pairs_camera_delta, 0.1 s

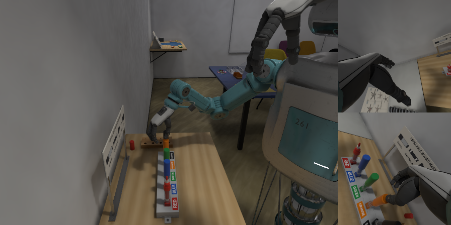R -35 108 895, 0 90 43, -86 22 -46, 32, tips 15 23 124, 24 70 125, 6 70 125. L 189 -90 380, 1 90 43, 85 -23 47, 96, tips 15 12 123, 21 -106 124, 4 -106 125. Base. Camera 1465, -1 -90 -43

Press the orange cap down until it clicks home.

R: position x=+1 y=+9 z=+5 grip=+1 thumb thumb_x=+0 thumb_y=+0 thumb_z=+0 index index_x=+0 index_y=+0 index_z=+0 middle middle_x=+0 middle_y=+0 middle_z=+0 | L: position x=+0 y=+0 z=+0 | base forward=+0 left=+0 turn_left=+0.0
